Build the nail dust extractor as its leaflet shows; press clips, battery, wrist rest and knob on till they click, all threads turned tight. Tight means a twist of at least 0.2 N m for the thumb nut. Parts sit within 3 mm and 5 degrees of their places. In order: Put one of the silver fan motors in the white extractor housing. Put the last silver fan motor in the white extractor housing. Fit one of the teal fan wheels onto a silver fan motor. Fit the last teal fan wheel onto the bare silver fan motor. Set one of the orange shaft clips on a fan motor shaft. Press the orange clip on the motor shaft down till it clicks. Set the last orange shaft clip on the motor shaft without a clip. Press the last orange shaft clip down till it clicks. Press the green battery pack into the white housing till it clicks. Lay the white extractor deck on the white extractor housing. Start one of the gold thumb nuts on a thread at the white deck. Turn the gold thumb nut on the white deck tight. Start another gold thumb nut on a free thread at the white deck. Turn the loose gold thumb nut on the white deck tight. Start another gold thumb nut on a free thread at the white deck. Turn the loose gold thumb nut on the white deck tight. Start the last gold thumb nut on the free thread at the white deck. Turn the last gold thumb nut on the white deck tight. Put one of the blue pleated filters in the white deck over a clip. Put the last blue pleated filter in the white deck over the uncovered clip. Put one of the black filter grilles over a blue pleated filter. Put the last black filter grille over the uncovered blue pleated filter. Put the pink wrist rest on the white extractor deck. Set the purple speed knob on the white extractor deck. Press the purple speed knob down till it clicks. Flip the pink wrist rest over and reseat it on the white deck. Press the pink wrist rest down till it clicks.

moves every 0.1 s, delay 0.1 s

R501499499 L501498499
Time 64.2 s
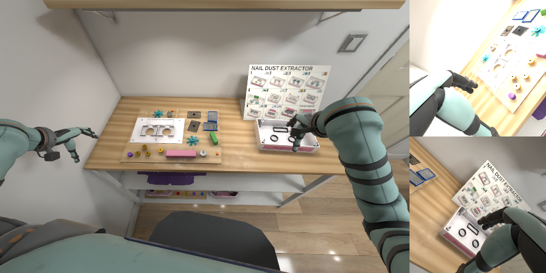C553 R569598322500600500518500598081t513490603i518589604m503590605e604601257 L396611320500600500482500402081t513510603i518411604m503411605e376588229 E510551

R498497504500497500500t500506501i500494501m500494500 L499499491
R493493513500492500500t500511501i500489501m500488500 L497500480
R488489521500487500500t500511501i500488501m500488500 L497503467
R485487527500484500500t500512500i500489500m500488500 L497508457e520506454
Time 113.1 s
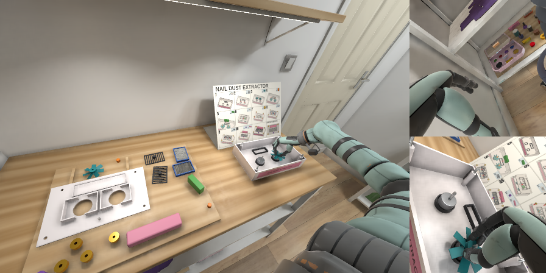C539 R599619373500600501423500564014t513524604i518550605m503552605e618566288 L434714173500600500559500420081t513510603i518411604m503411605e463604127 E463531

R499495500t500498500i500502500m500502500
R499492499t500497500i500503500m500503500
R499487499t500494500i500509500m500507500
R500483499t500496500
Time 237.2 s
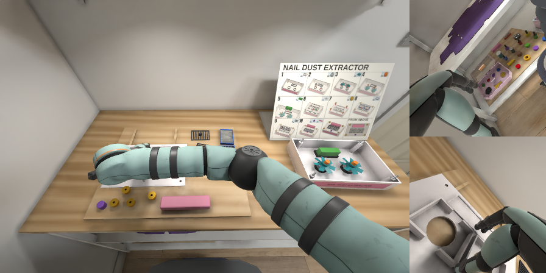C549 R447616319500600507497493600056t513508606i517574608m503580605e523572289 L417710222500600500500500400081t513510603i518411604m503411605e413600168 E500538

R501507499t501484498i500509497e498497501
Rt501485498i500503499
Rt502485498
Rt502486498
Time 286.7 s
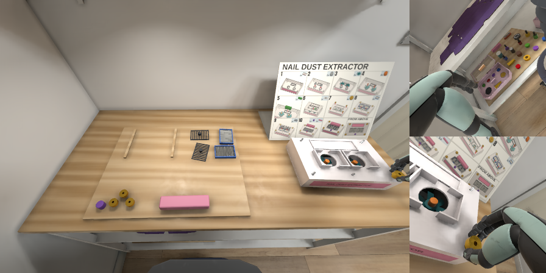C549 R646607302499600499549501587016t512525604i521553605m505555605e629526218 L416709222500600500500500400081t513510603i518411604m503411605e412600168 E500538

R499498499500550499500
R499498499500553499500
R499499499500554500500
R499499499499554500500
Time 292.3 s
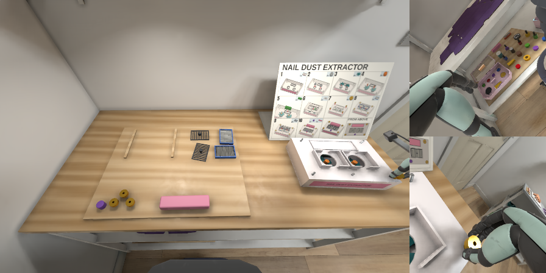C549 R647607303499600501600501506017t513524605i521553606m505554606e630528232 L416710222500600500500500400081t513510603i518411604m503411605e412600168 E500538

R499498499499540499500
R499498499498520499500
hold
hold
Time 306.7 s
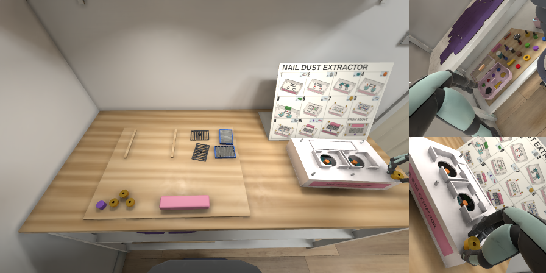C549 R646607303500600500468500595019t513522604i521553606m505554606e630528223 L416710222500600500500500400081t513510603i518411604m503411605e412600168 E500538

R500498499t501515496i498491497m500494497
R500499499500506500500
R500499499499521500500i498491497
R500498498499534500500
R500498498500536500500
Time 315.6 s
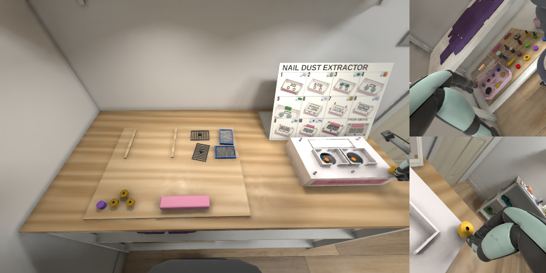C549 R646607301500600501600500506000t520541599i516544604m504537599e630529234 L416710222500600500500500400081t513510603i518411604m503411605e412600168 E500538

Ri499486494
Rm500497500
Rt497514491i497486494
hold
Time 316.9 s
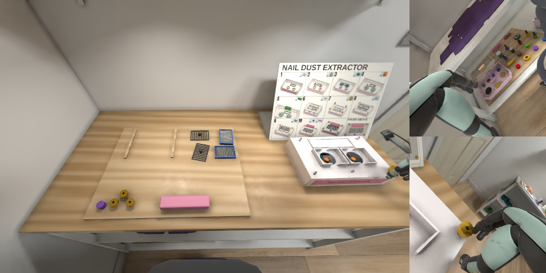C549 R646607302500600500600500506040t513513602i519567607m505564605e630529234 L416710222500600500500500400081t513510603i518411604m503411605e412600168 E500538

hold
Rt500501501i500499500
Ri500499500
hold
R499497499
R499493499t500501501i500499499
R499487500
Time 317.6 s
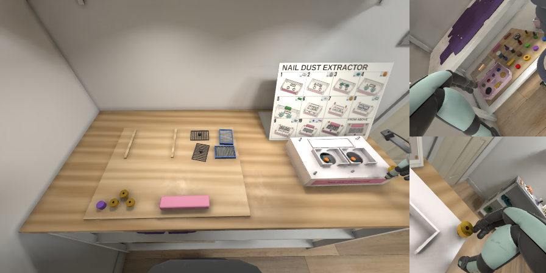C549 R646607302500600500600500506041t513512604i520566606m505565605e630529234 L416710222500600500500500400081t513510603i518411604m503411605e412600168 E500538

R499483500
R499480499
R500483499
hold
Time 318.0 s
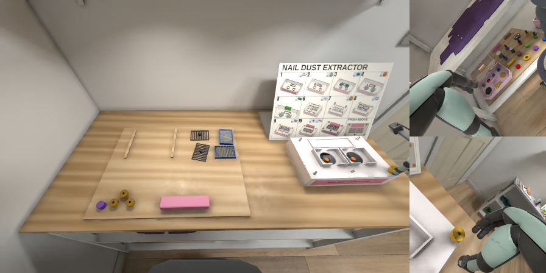C549 R646600302500600501600500506040t513513605i520566605m505565605e630527232 L416710222500600500500500400081t513510603i518411604m503411605e412600168 E500538

R499497499
hold
hold
R495495502500496500500
R487491506500489500500
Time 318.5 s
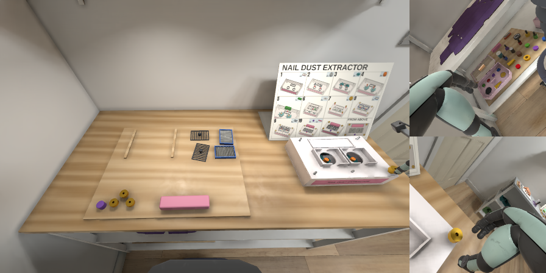C549 R646599302500600500600500506040t513513605i520566605m505565605e630527231 L416710222500600500500500400081t513510603i518411604m503411605e412600168 E500538

R482488509500484500500
R480487510500482500500
R479487511500481501500
R479487511500481500500
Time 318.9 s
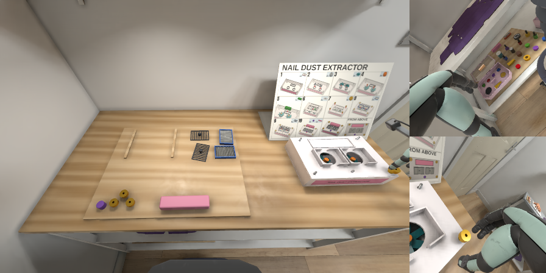C549 R639595306500600500596500527040t513513605i520566605m505565605e629526230 L416710222500600500500500400081t513510603i518411604m503411605e412600168 E500538

R479487510500481500500
R479487510500481500500
R479487511500481500500
R479487511500481501500
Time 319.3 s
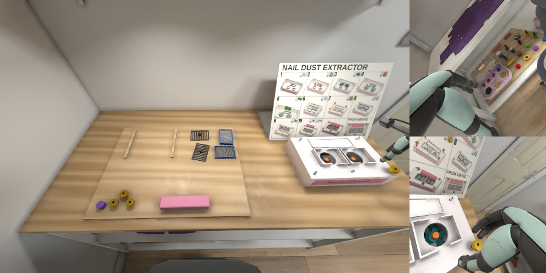C549 R630590311500600500584500554040t513513605i520566605m505565605e629524229 L416710222500600500500500400081t513510603i518411604m503411605e412600168 E500538

R479487511501481501500
R479487510501481500500
R479486510500481500500
R479487511500481501500
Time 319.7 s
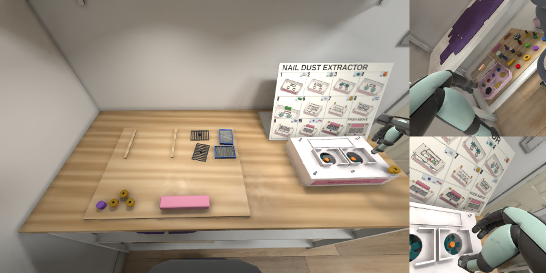C549 R621585316500600500565500576040t513513605i520566605m505565605e629524229 L416710222500600500500500400081t513510603i518411604m503411605e412600168 E500538

R480487511500481501500
R479487511501481500500
R475489509501481500500
R470492507500481500500
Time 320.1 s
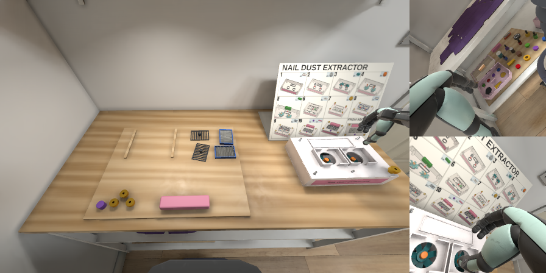C549 R612580321500600500540500592040t513513605i520566605m505565605e629524231 L416710222500600500500500400081t513510603i518411604m503411605e412600168 E500538

R465494506500481500500
R460497505500481501500
R456498503500481501500
R453500502500481500500
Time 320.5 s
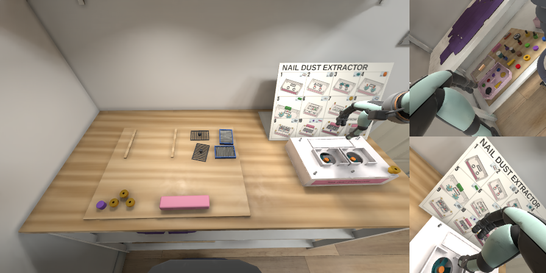C549 R597578324500600500512500599040t513513605i520566605m505565605e629526236 L416710222500600500500500400081t513510603i518411604m503411605e412600168 E500538

R453500503500481500500
R453500503500481501500e495506526
R452500502500481501500e493503527
R452500501500481501500e492507529
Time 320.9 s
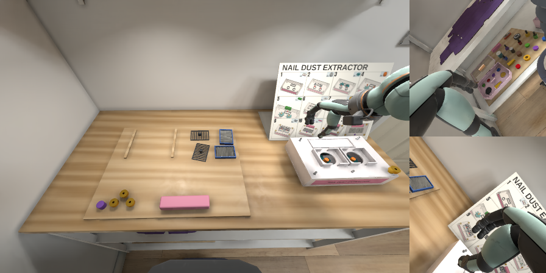C549 R577579326500600500483500599040t513513605i520566605m505565605e628529246 L416710222500600500500500400081t513510603i518411604m503411605e412600168 E500538

R452501500500481500500e491509530
R451501499501481500500
R450501497501481501500
R449501495500481501500
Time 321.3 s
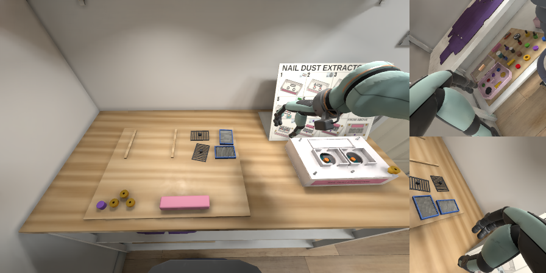C549 R555580327501600500455500589040t513513605i520566605m505565605e624533260 L416710222500600500500500400081t513510603i518411604m503411605e412600169 E500538

R448502493500482500500
R447502491500482501500
R448502488500482501500
R448503485500482500500
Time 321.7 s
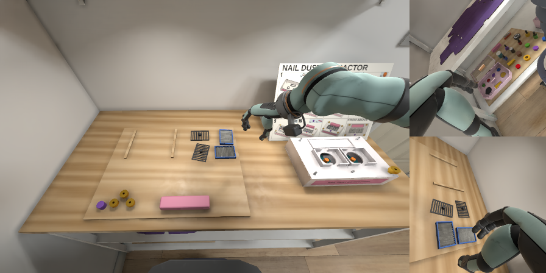C549 R532582324500600500432500573040t513513605i520566605m505565605e615537275 L416710222500600500500500400081t513510603i518411604m503411605e412600168 E500538

R449503483500483500500
R449503481500483501500
R451504481500482501500
R453504481500482501500
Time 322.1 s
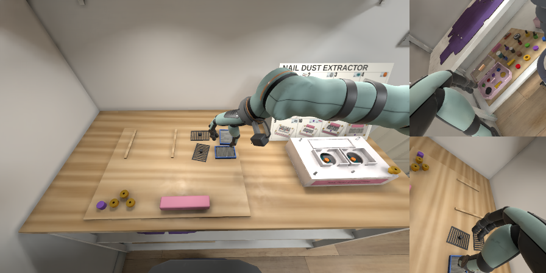C549 R510584317501600500415501553040t513513605i520566605m505565605e601541288 L416710222500600500500500400081t513510603i518411604m503411605e412600168 E500538

R456505482500481501500
R460505483500481501500
R463505483500481501500
R466505484501481501500
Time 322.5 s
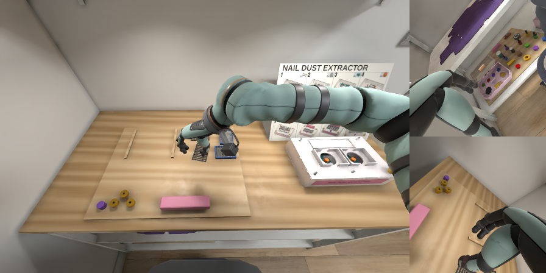C549 R490587310501600499404501526040t513513605i520566605m505565605e585545297 L416710222500600500500500400081t513510603i518411604m503411605e413600168 E500538

R469505485501481501500
R471505486500481500500
R473506486500481500500
R474506487500481501500
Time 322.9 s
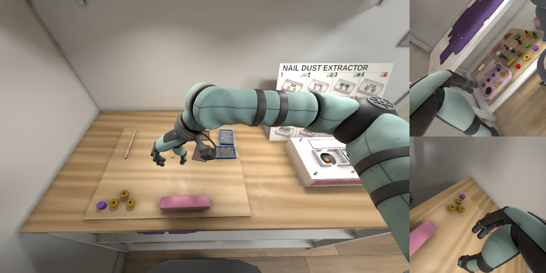C549 R475589303501600500400501497040t513513605i520566605m505565605e571550301 L416710222500600500500500400081t513510603i518411604m503411605e413600168 E500538

R475505487500482501500
R476505487500482501500
R477506487501481500500
R477506488501481500500
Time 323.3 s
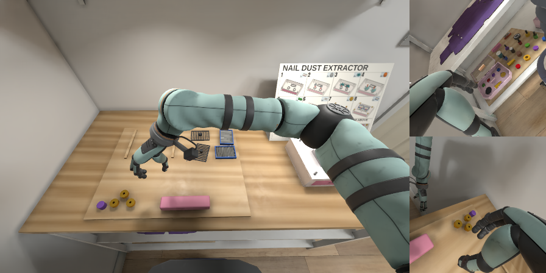C549 R464593298500600499405500469040t513513605i520566605m505565605e557555302 L416710222500600500500500400081t513510603i518411604m503411605e413600168 E500538

R477506488500481501500
R477507487500481501500
R477507487501482500500
R477508487501482500500
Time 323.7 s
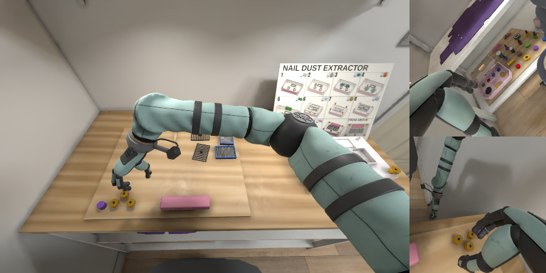C549 R453596293500600500418500442040t513513605i520566605m505565605e542559299 L416710222500600500500500400081t513510603i518411604m503411605e413600168 E500538

R479510488500483500500
R482511490500485501500e470502488
R489508493501491501500e481499492
R497502497501497500500e493499497
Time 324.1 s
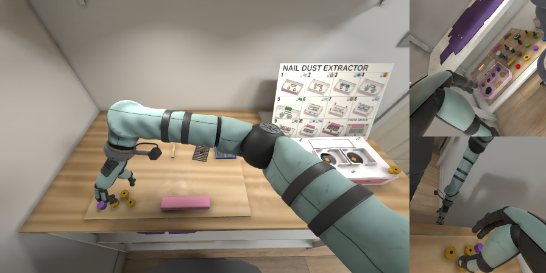C549 R444601288500600499436500423040t513513605i520566605m505565605e527560294 L417710222500600500500500400081t513510603i518411604m503411605e413600168 E500538

hold
hold
hold
hold
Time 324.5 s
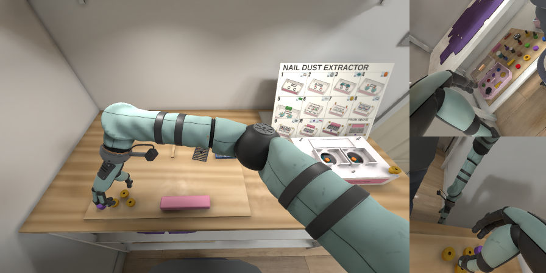C549 R443602288500600500438500421040t513513605i520566605m505565605e526560294 L417710222500600500500500400081t513510603i518411604m503411605e413600168 E500538

hold
R502499499
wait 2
R501497499
R501491499t500503500i500499500m500498500
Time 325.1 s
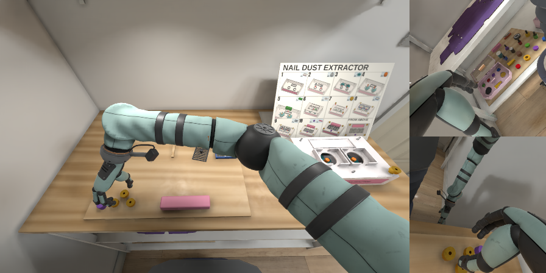C549 R443602288500600500438500421040t513513605i520566605m505565605e526560294 L417710222500600500500500400081t513510603i518411604m503411605e413600168 E500538

R501489499t500514498i500494500m500494499
R501506499t500504500i500498500m500498500e500502499
R501525499t501514497i500492499m500493498e499507498
R501529499t500495500i500501500m500502500e499506498
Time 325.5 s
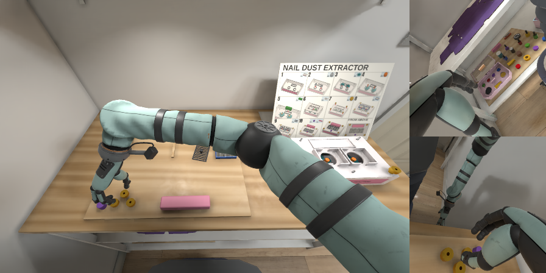C549 R443602288500600500438500421028t513521604i520562605m505561605e526560294 L417710222500600500500500400081t513510603i518411604m503411605e413600168 E500538

R501522499e499503499
R501511499e499501499
Re499500500
hold
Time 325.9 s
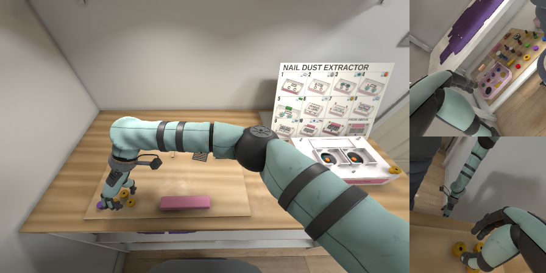C549 R443612288500600500438500421033t513517604i520562605m505563605e526561293 L417710222500600500500500400081t513510603i518411604m503411605e413600168 E500538

hold
R501502499
R501507499500499501500e498501498
R501510499e498500498
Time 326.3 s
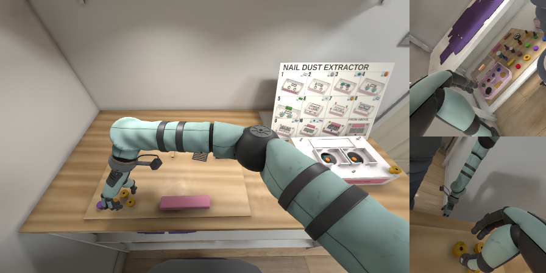C549 R443612288500600500438500421034t513516604i520563605m505563605e526561293 L417710222500600500500500400081t513510603i518411604m503411605e413600168 E500538

R501511499e498502498
R501511500e498503499
R501508500e498501499
R501506499e498499499
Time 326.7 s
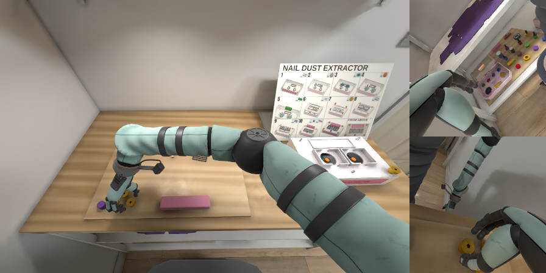C549 R443618288500600500439500421034t513516604i520563605m505563605e525562293 L417710222500600500500500400081t513510603i518411604m503411605e413600168 E500538

R501504499e498498499
hold
hold
hold
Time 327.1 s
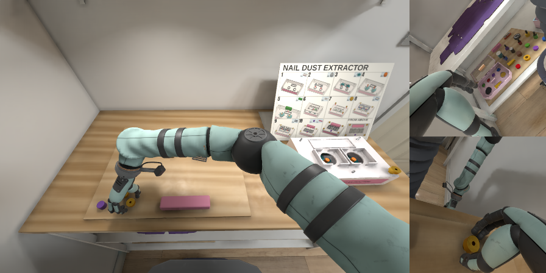C549 R443620288500600500439500421034t513516604i520563605m505563605e524562293 L417710222500600500500500400081t513510603i518411604m503411605e413600168 E500538

Rt500504500i500496500m500496500
hold
Ri500496500
Rt500503500i500496500m500496500
Rt500503500i500496500m500496500
Ri500496500m500496500
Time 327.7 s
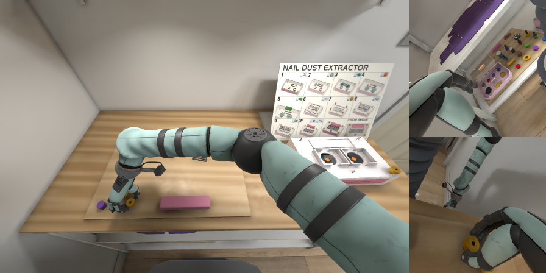C549 R443620288500600500439500421025t513520604i520558605m505558605e524562293 L417710222500600500500500400081t513510603i518411604m503411605e413600168 E500538

Rt499503500i500496500m500496500
Ri500495500m500496500
Rt500498500i500501500m500496500
Rt501500500i500499500m500501500
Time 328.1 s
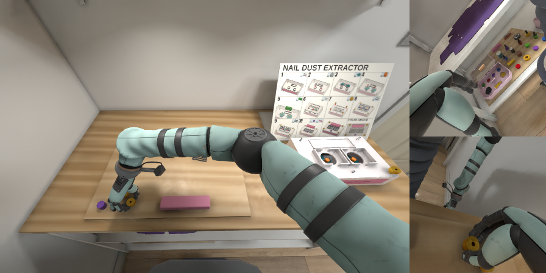C549 R443620288500600500439500421020t512522604i520554606m505554605e524562293 L417710222500600500500500400081t513510603i518411604m503411605e413600168 E500538

R501499499t501508498i500496499m500499499
Rt501516496i499492498m500496498
Rt501514497i499493498m500495498
Ri499492498m500494498
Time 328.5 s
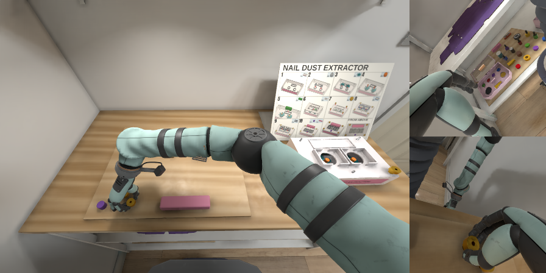C549 R443620288500600500439500421017t513524604i520554605m505553604e524562293 L417710222500600500500500400081t513510603i518411604m503411605e413600168 E500538

R504494500
R509486503t502513496
R519482509500501500500i499492497
R532482516500502500500
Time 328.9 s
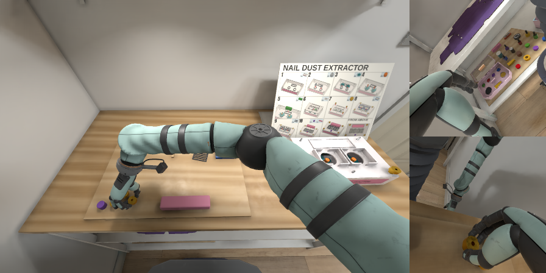C549 R446617289500600500439500421017t513523604i520553606m505553604e527560294 L417710222500600500500500400081t513510603i518411604m503411605e413600168 E500538

R542485520500503500500t502514496i498491497m500494498
R547488523500503500500t502516495i498490497m500493497e544491513
R549491524500503499500t502517495e544492509
R549492524499503499500e543494506
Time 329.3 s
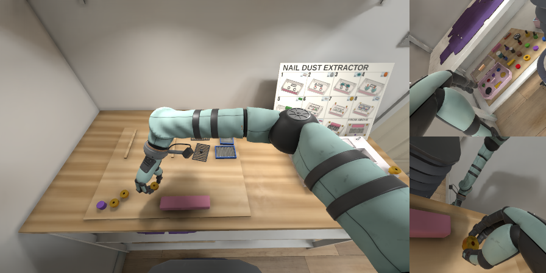C549 R463611298499600501435500424017t513524604i520553605m505552604e544556300 L416710222500600500500500400081t513510603i518411604m503411605e413600168 E500538

R549493524499504500500e543495503
R549493525500504500500
R549492525500503499500
R549493524500503499500
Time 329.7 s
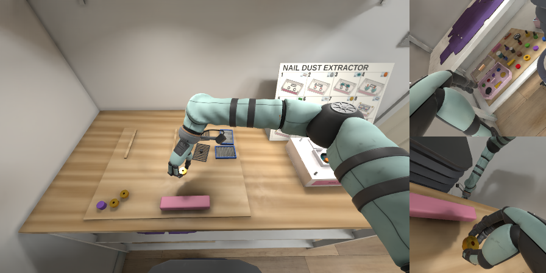C549 R484608309499600501431500428017t513524604i520553605m505552604e563553301 L416710222500600500500500400081t513510603i518411604m503411605e413600168 E500538

R549493524500504500500
R549493524500504500500
R550493523500503499500e529493492
R550493522500503499500e526492492
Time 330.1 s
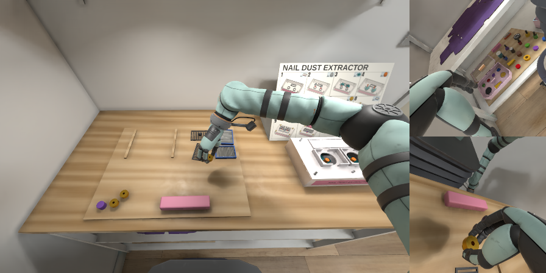C549 R506606320499600501427500432017t513524604i520553605m505552604e579552299 L416710222500600500500500400081t513510603i518411604m503411605e412600168 E500538

R550493521500504500500e525494491
R550493519500504500500
R551492516500503499500
R552492514500503499500
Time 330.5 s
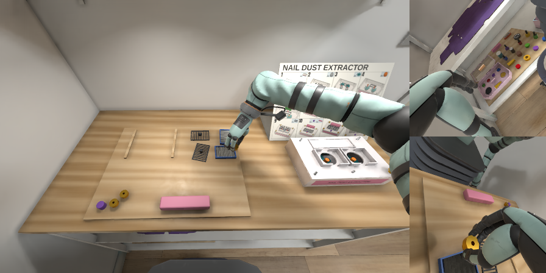C549 R528603329499600500423500436016t513524604i520553605m505552604e591549294 L416710222500600500500500400081t513510603i518411604m503411605e412600168 E500538

R553492513500504499500e521502488
R552493511500504500500e519502488
R552493509500503500500e517499488
R553492507500503499500e515504489
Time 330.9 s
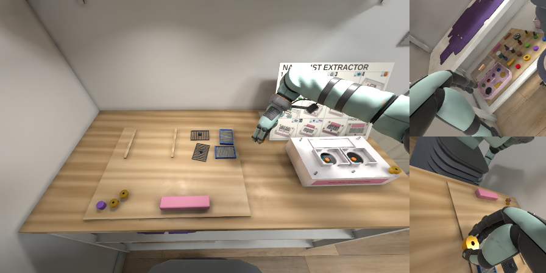C549 R551600335499600500420499440016t513524604i520553605m505552604e601549288 L416710222500600500500500400081t513510603i518411604m503411605e412600168 E500538

R553493507500504499500e512514491
R552493507500504499500e508522492
R549494506500503499500e502525496
R545497506500503499500e496524499
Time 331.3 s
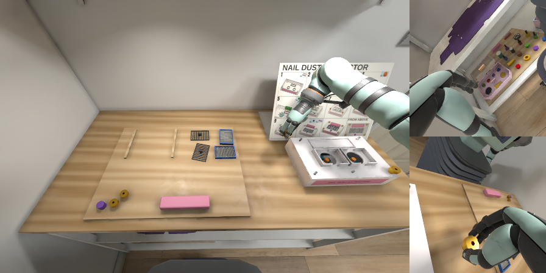C549 R574597338499600500417500445016t513524604i520553605m505552604e607554283 L416710222500600500500500400081t513510603i518411604m503411605e412600168 E500538

R536501505500503499500e492521502
R525505503500502499500e492516503
R515505501e494509503
R506502500
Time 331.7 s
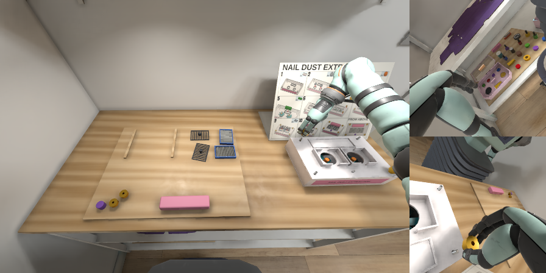C549 R589599340499600501415500448016t513524604i520553605m505552604e605563283 L416710222500600500500500400081t513510603i518411604m503411605e412600168 E500538

hold
hold
hold
hold
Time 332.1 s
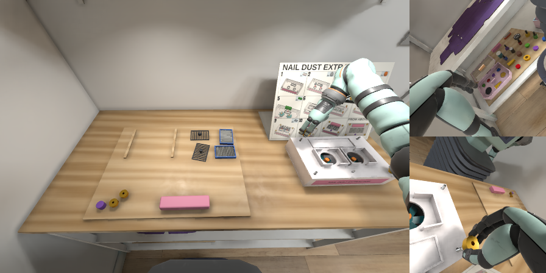C549 R590599340500600501415500448016t513524604i520553605m505552604e604563284 L416710222500600500500500400081t513510603i518411604m503411605e412600168 E500538

hold
R498500499
R497501499
R497502500
R498504500e498499502
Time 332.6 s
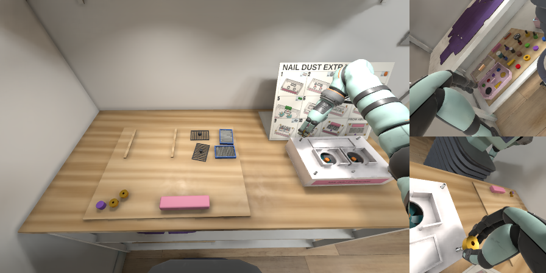C549 R589600340500600501415500448016t513524604i520553605m505552604e604564284 L416710222500600500500500400081t513510603i518411604m503411605e412600168 E500538

R498504500
R499502499
R499502499
R499502499e500498501
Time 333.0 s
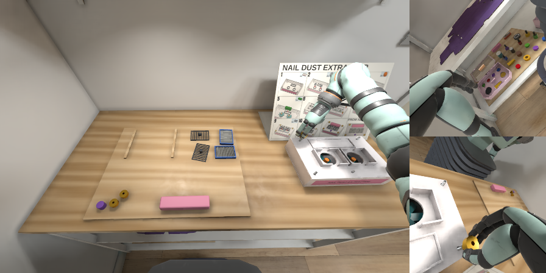C549 R589602341500600500415500448016t513524604i520553605m505552604e603564284 L416710222500600500500500400081t513510603i518411604m503411605e412600168 E500538

R500503499t503517494i498489496e500497501
R500502499e499500501
R500503499e499503501
R500505499
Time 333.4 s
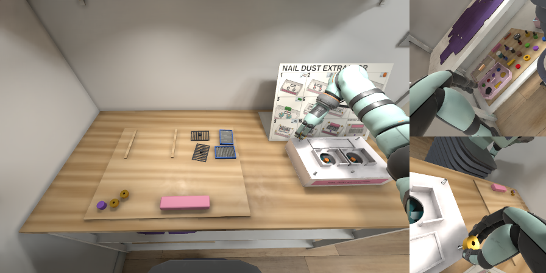C549 R589604341500600501415500448016t513524604i520553605m505552604e604564284 L416710222500600500500500400081t513510603i518411604m503411605e412600169 E500538

R500499499
R501498499
hold
Rm500495499
